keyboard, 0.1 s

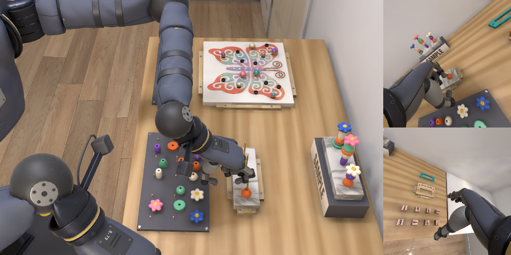R -78 647 300, 0 100 0, 91 0 -41, 96, tips 15 -12 123, 21 106 124, 4 106 125, -13 107 122, -28 104 102. L 80 828 602, 4 100 0, -100 4 -2, 22, tips 17 -21 107, 17 -73 108, 6 -43 74, -10 -40 66, -21 -39 59. Camera 890, 0 73 68, 100 0 0

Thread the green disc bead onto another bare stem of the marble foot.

L> a7 s1 q4
